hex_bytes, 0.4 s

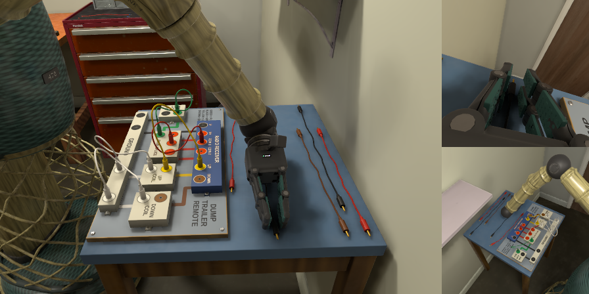R 86 464 425, 6 32 -94, -100 0 -6, 21. Camera 493, -2 58 82, 100 3 0

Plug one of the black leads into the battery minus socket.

7FD8017F7800800800FFC
